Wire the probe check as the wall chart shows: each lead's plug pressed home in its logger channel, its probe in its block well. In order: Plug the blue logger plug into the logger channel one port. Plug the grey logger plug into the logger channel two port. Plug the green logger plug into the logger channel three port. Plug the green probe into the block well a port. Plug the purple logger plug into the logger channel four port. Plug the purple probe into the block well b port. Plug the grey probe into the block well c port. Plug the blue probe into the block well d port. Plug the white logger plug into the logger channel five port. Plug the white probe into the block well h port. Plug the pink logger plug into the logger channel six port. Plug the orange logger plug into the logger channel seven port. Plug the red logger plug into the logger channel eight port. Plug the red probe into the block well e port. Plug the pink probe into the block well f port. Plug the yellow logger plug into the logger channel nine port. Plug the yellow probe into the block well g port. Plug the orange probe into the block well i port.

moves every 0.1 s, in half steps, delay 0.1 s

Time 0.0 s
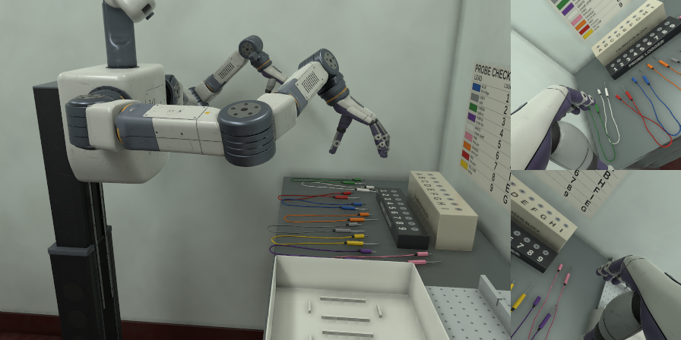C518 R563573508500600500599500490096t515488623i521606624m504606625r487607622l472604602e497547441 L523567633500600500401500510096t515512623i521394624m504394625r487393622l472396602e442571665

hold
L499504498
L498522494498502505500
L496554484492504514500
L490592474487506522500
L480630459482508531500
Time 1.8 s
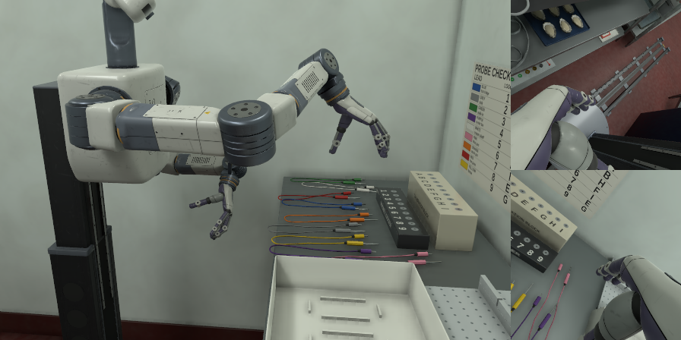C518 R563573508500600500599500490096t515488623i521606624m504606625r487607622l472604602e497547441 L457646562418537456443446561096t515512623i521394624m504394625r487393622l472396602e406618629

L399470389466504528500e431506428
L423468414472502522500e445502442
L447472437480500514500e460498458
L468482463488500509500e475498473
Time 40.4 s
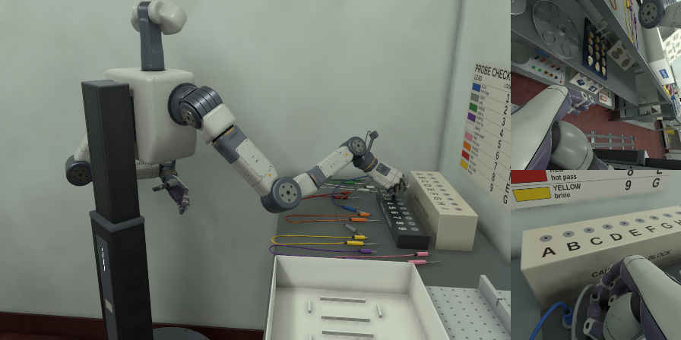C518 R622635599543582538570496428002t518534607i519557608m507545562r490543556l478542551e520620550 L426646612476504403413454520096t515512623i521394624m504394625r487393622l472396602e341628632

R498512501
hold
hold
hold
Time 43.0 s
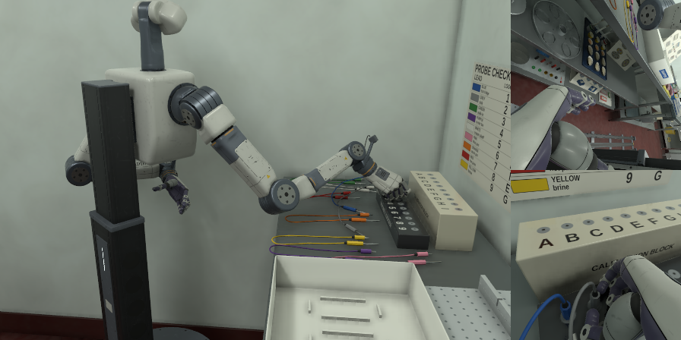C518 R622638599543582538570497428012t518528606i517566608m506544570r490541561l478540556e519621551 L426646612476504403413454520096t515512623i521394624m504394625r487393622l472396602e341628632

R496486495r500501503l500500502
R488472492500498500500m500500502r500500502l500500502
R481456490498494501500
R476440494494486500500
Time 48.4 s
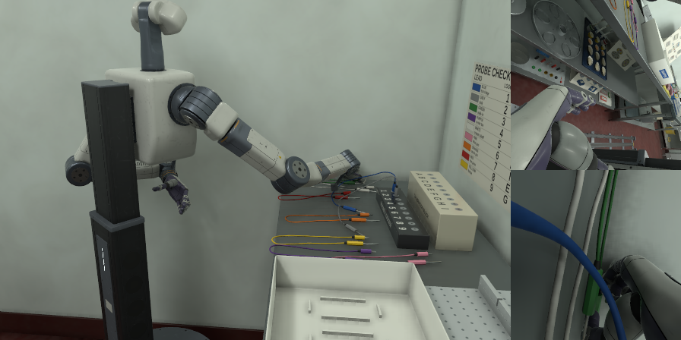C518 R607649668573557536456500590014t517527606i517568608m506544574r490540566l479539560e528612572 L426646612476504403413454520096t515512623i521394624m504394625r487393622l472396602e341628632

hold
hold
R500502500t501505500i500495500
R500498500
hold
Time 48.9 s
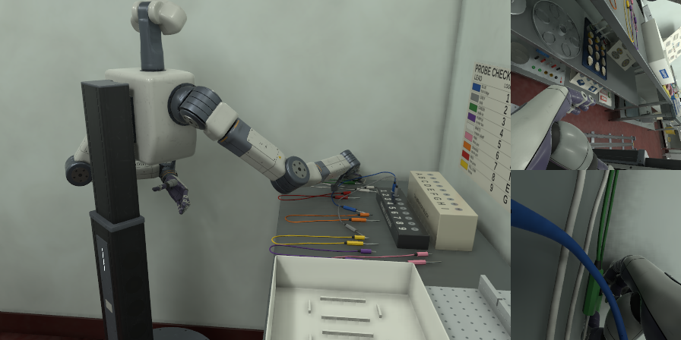C518 R607649668573557536456500590014t516527606i517567608m506544574r490540566l479539560e528612572 L426646612476504403413454520096t515512623i521394624m504394625r487393622l472396602e341628632

Ri501495500
Ri500495500
Rt500497500
Rt500496500i501495500
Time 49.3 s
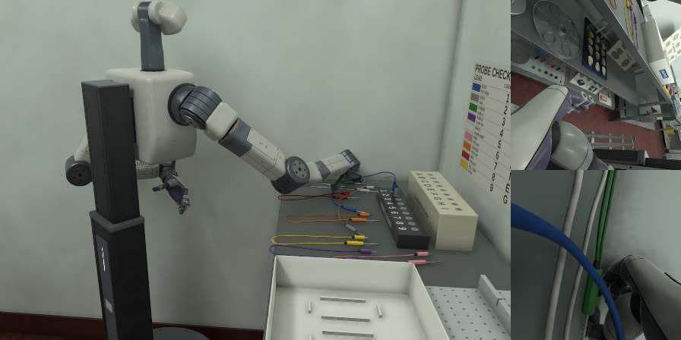C518 R607649668573558536456500590006t517531606i518561608m506544574r490540566l479539560e528611572 L426646612476504403413454520096t515512623i521394624m504394625r487393622l472396602e341628632

Ri501495500
Ri501495500
Ri500495500
Rt500501500i500499499
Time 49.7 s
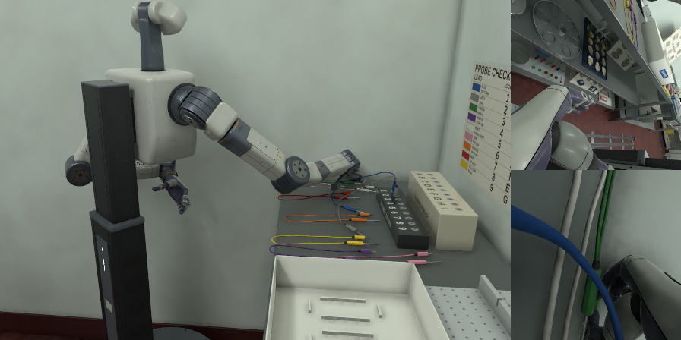C518 R607649668573557536456500590007t517528606i519556608m506544574r490540566l479539560e528611572 L426646612476504403413454520096t515512623i521394624m504394625r487393622l472396602e341628632

Rt501507498i501495496m500500498r500500499l500500498
Rt501510496i502492494m500500497r500500497
Rm500500497l501500497
Rt501509496i502489495m500500497r500500497
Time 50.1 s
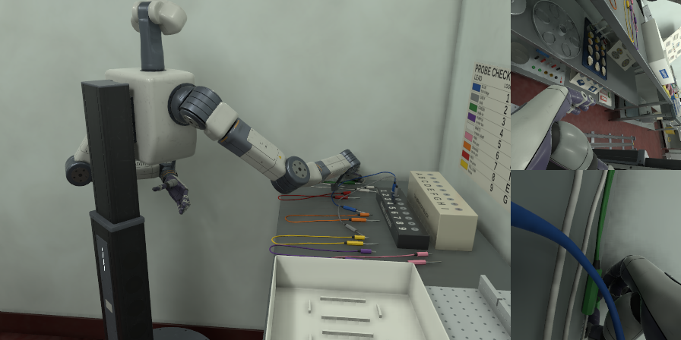C518 R607649668573557536456500590004t517531607i519555607m506544573r490540565l478539558e528611571 L426646612476504403413454520096t515512623i521394624m504394625r487393622l472396602e341628632

R500502500t500504498i500494497m500500499r500500499l500500499
Rt500499499i500499499m500500502r500500502l499500501
Rt500496500i500502499m500500502r500500502
Rt500494500i500504499
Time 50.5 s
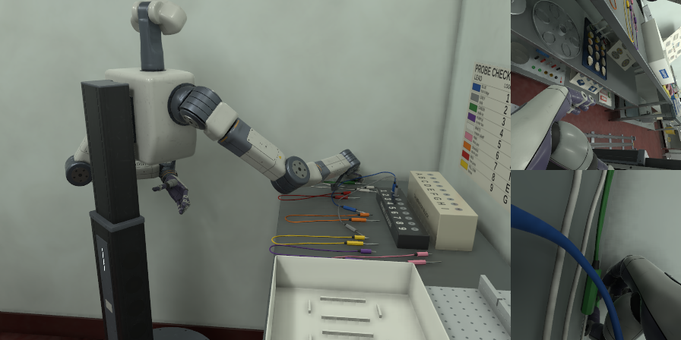C518 R607649668573557536456500590003t517532607i519555608m506544571r490540563l478539557e528611571 L426646612476504403413454520096t515512623i521394624m504394625r487393622l472396602e341628632

Rt500491501i500512500m500500501r500500501l501500501
Rt500492499i499511500r500500501l501500501
Rt500493499i499507500m500500502r500500501
Ri499502500r500500501l500500501
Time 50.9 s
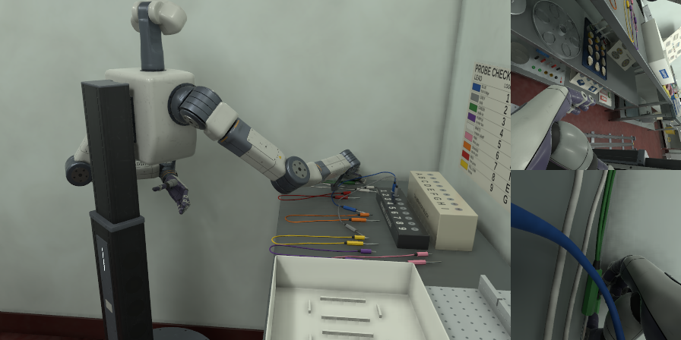C518 R607649668573558536456500590017t517523607i518565607m506544573r490540565l479539558e528612571 L426646612476504403413454520096t515512623i521394624m504394625r487393622l472396602e341628632

Rt500501500
Rt500503500
hold
Rt501505500
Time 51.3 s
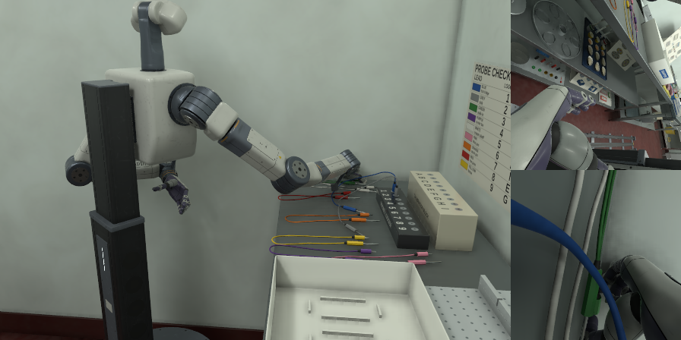C518 R607649668573558536456500590019t517522606i518567607m506544574r490540566l478539559e528612571 L426646612476504403413454520096t515512623i521394624m504394625r487393622l472396602e341628632

Rt500504500
hold
R500496500t500501500
R500490500
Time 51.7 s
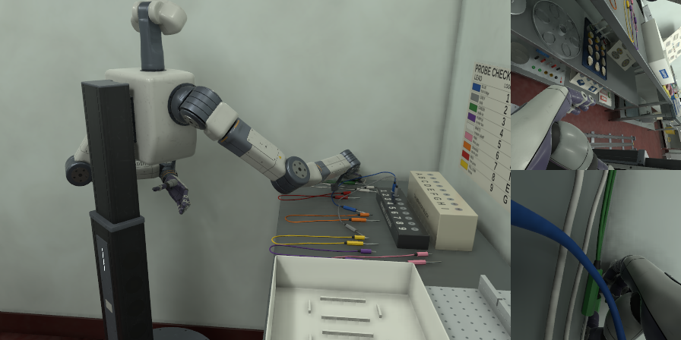C518 R607649668573558536456500590014t517526606i518567607m506544574r490540566l478539559e528612571 L426646612476504403413454520096t515512623i521394624m504394625r487393622l472396602e341628632

R497478499
R495468498
R490460495
R487458494
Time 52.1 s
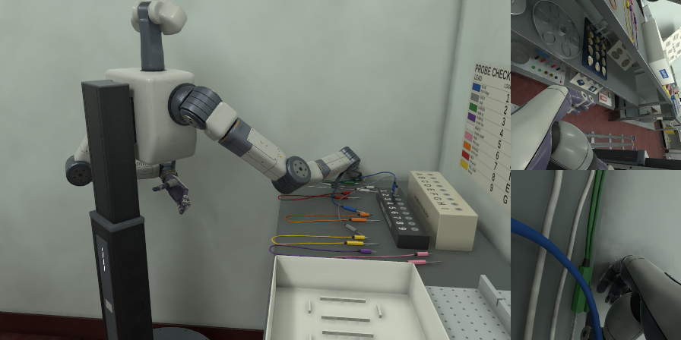C518 R606645668573557536456500590014t517527606i518567607m506544574r490540566l478539559e529611570 L426646612476503403413454520096t515512623i521394624m504394625r487393622l472396602e341628632

R488462492
R489474494
R491486495
hold
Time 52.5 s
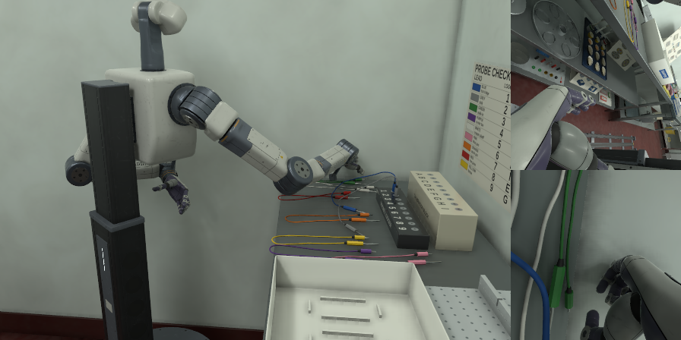C518 R604638667573557536456500590014t517527606i518567607m506544574r490540566l478539559e530610566 L426646612476504403413454520096t515512623i521394624m504394625r487393622l472396602e341628632

hold
hold
R501492502500498500500
R500486504500494500500
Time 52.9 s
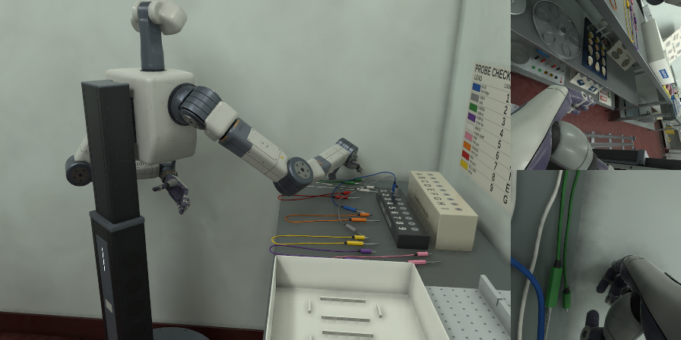C518 R603637666573557536456500590014t517527606i518567607m506544574r490540566l478539559e530610565 L426646612476504403413454520096t515512623i521394624m504394625r487393622l472396602e341628632

R498486505500492500500
R498496505500492500500
R500504504500494500500
R499512503
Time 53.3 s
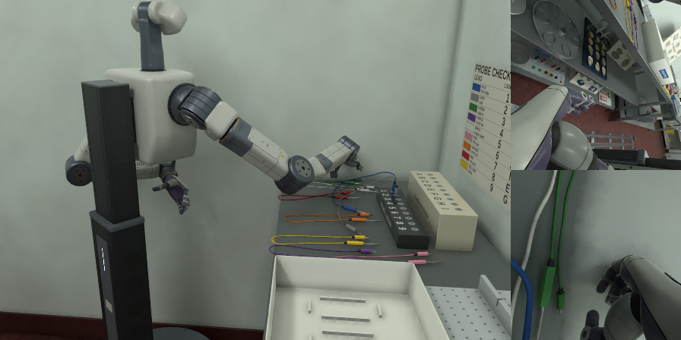C518 R603636667572557540451500587014t517527606i518567607m506544574r490540566l478539559e531609565 L426646612476504403413454520096t515512623i521394624m504394625r487393622l472396602e341628632

hold
hold
hold
R509514501500492500500
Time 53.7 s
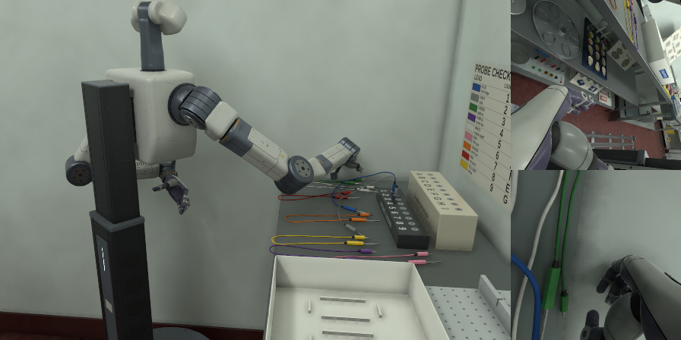C518 R603637668571557540451500587014t517527606i518567607m506544574r490540566l478539559e530610566 L426646612476504403413454520096t515512623i521394624m504394625r487393622l472396602e341628632

R518526502500482500500
R524534501500478500500
R524532501500478500500
R514532503500486500500
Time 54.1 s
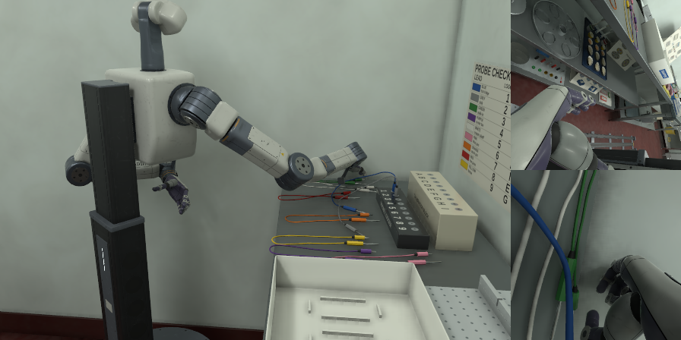C518 R606642668567557548442500581014t517527606i518567607m506544574r490540566l478539559e531608570 L426646612476504403413454520096t515512623i521394624m504394625r487393622l472396602e341628632

R505530502
R500528500
R499522498
R500520500
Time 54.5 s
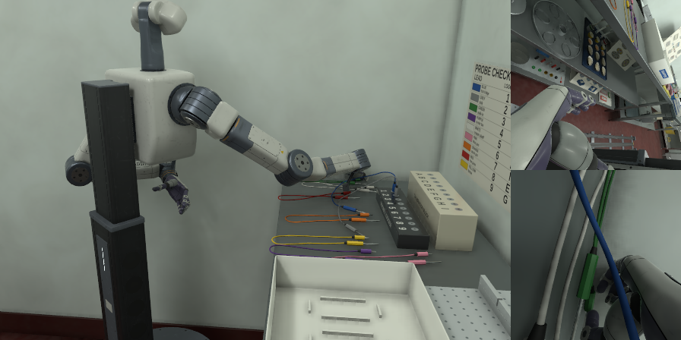C518 R607647669564557551438500578014t517527606i518567607m506544574r490540566l478539559e531607576 L426646612476504403413454520096t515512623i521394624m504394625r487393622l472396602e341628632

R500516500
hold
hold
hold
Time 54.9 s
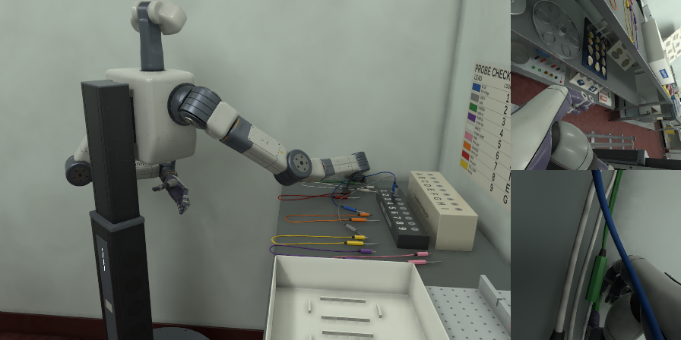C518 R607649669564557551438500579014t517527606i517567607m506544574r490540566l478539559e530607577 L426646612476504403413454520096t515512623i521394624m504394625r487393622l472396602e341628632

Rt501504501i500495501
R502500499
hold
Rt501503500i501494500
R500502500i501494500
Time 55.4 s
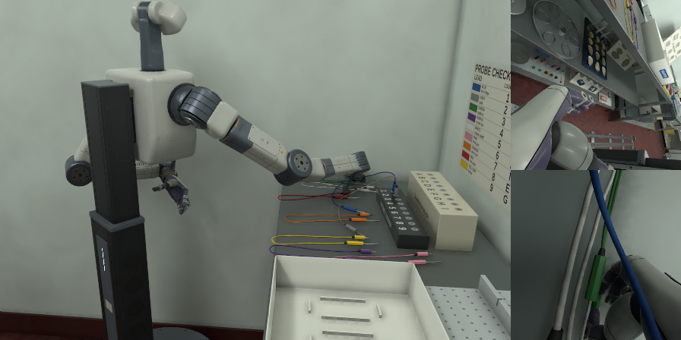C518 R607649669564557551438500579008t517530607i518563608m506544574r490540566l478539559e530607577 L426646612476504403413454520096t515512623i521394624m504394625r487393622l472396602e341628632

Rt501502500
Ri500499499
Rt500506497i501493496m500500499r500500499l501500499
Rt502513492i503486491m500500497r500500497l501500497
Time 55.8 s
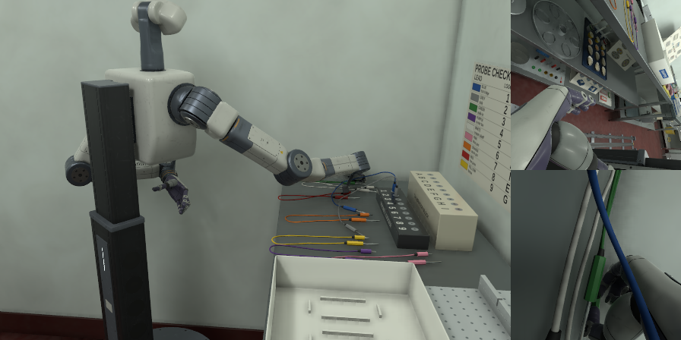C518 R607649669564557551438500579005t517532607i518559608m506544574r490540566l478539559e530607577 L426646612476504403413454520096t515512623i521394624m504394625r487393622l472396602e341628632

Rt503518489i504482488
Rt503516491i503485491m500500497r500500497
Rt503518490i504484490m500500497r500500497l500500498
Rt503518489m500500497l500500498
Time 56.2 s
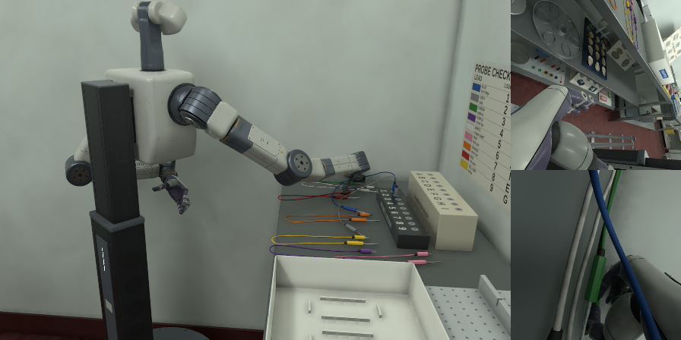C518 R607649669564557550438500579002t517533606i519557607m506544571r490540562l479539556e530607577 L426646612476504403413454520096t515512623i521394624m504394625r487393622l472396602e341628632

Rt503520488i504481489m500500497r500500497l500501498
R500500500t503520487m500500497r500500497l501501498
R500494500
R500480500i504481487m500500497r500501498l500501498
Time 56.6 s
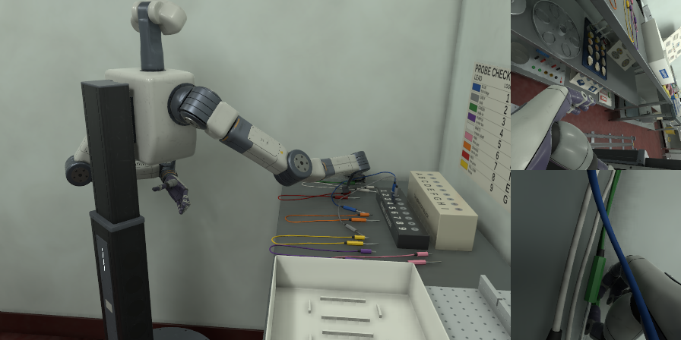C518 R607649668564558550438500579002t517533607i518557608m506544567r491540559l479540554e530607577 L426646612476504403413454520096t515512623i521394624m504394625r487393622l472396602e341628632

R499460498501500502500t503517489i503485490m500500497r499501498l500500498
R496436491500504506500t502513492i502489493r499501498
R496414478501510513500t502510494i501491495m500501498l500501498
R499398464502516521500r500501499e525474437
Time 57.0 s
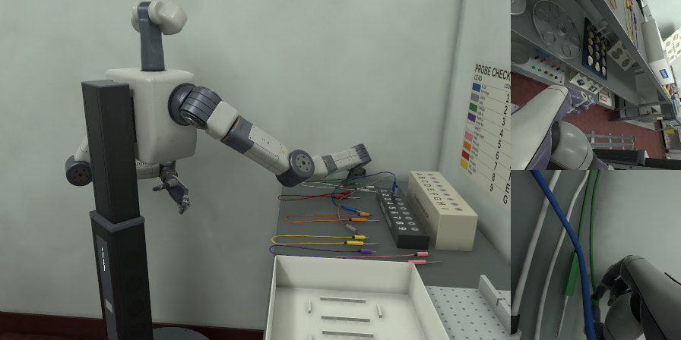C518 R607640667564559549440499580002t517534607i518557608m506544564r490541557l479541552e532607573 L426646612476503403413454520096t515512623i521394624m504394625r487393622l472396602e341628632

R502390450503522529500m500501499r500502499
R506388440503528535500t501511493
R506392433503532540500t502510494
R510404432505538541500t501512493i502489494
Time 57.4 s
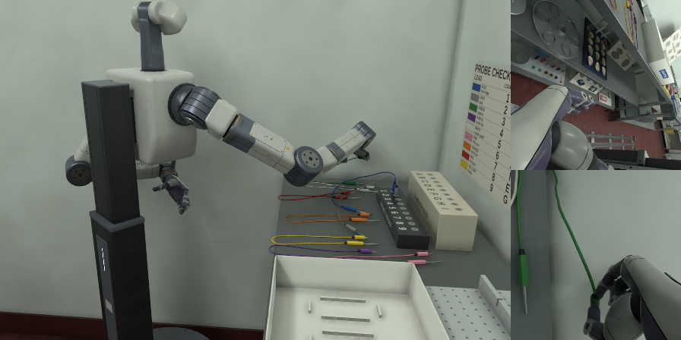C518 R607620657558570541454487588003t517534607i518557608m506545562r490542556l478542550e536601561 L426646612476503403413454520096t515512623i521394624m504394625r487393622l472396602e341628632

R509422430505542541500t502510494i502491495
R508442428507546540500
R509454425508550542500
R510466427512554541500t501510494
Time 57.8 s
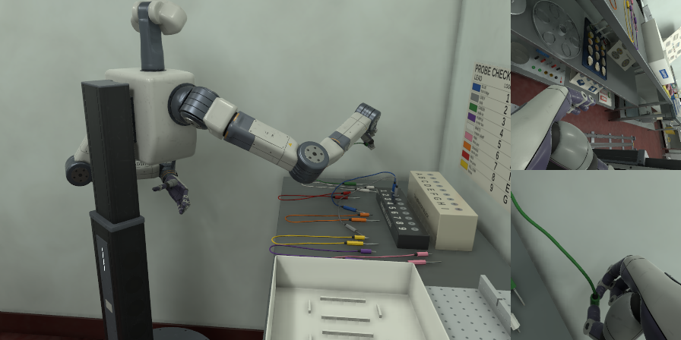C518 R608606643548583528485476596003t518533607i519557608m506545562r490542556l478542550e539595551 L426646612476503403413454520096t515512623i521394624m504394625r487393622l472396602e341628632

R511476429513556538500t501511493i501490495
R508484432514556535500t501510494i501491496
R509492434516558535500t502511493i502490495
R508496437517558532500t502510494i502491495
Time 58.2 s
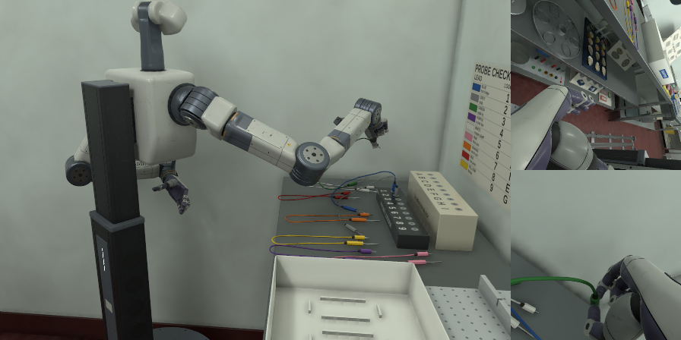C518 R610602629534592521527469591003t517534607i518557608m506545562r490542556l478542550e538593541 L426646612476504403413454520096t515512623i521394624m504394625r487393622l472396602e341628632

R508500439518558529500t502511493
R508502439518558529500
R506504440519560527500t501510494
R505508442522560524500
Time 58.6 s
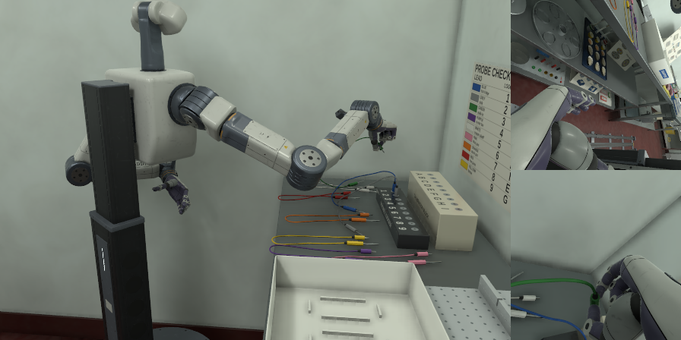C518 R611602617523595521565469570002t518534607i519557608m506545562r490542556l478542550e535593532 L426646612476504403413454520096t515512623i521394624m504394625r487393622l472396602e341628632

R504510445523560521500t501511493i501490495
R506514444525560520500t501510494i501491495
R506512444525562520500t502512492i502489494
R505516447525562520500t502511493i502490495r500501500
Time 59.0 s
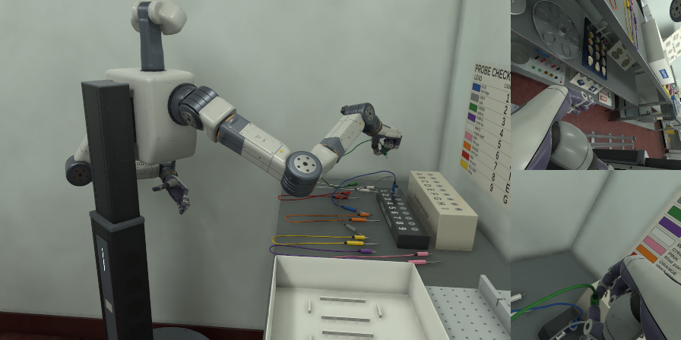C518 R612604607519594527590472534002t517534607i518557608m506545562r490542556l478542550e531595526 L426646612476504403413454520096t515512623i521394624m504394625r487393622l472396602e341628632

R503516447526562518500t502512492i502489494
R502518450527560513500t502514491i503488493
R502520450526560511500t502516490i503486491
R503522452527562509500t503518488i504484490
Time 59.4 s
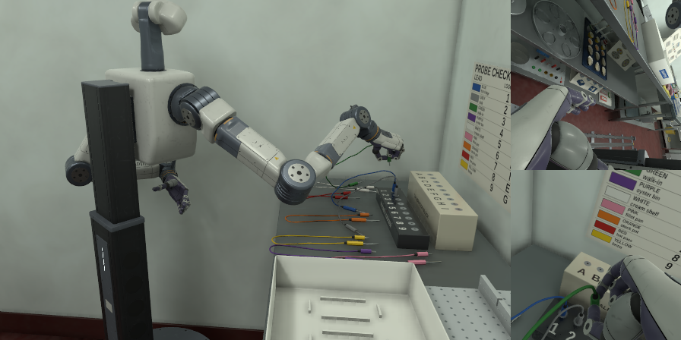C518 R613607597522591536597480491002t517534607i518557608m506545562r490543556l478542550e527600524 L426646612476504403413454520096t515512623i521394624m504394625r487393622l472396602e341628632

R503524452526562507500t503520487i504482489
R501526454526560507500t503521486i504482488
R500528455524558508500
R501536463522552506500e483530524
